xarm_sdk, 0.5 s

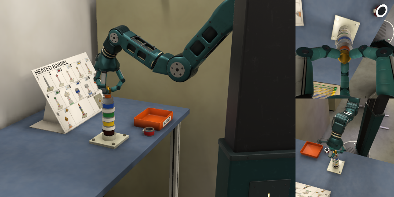R 393 423 207, 0 0 -100, -72 -69 0, 21, tips 0 -19 135, 16 9 135, -16 9 136. Base. Camera -1011 436 652, 94 -11 -32, -12 -99 0
arm.set_servo_cartesian([392.6, 423.4, 207.3, -180.0, -0.1, -46.3])
arm.set_gripper_position(120)
arm.move_thumb(0.0, -18.9, 135.5)
arm.move_index(16.3, 9.4, 135.4)
arm.move_middle(-16.1, 9.3, 135.6)
base.move(0.0, 0.0, 0.0)

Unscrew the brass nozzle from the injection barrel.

arm.set_servo_cartesian([392.9, 423.7, 207.7, -179.8, 0.0, -52.2])
arm.set_gripper_position(144)
arm.move_thumb(0.0, -21.9, 135.9)
arm.move_index(18.1, 10.8, 135.9)
arm.move_middle(-17.9, 10.8, 136.2)
base.move(0.1, 0.0, 0.0)
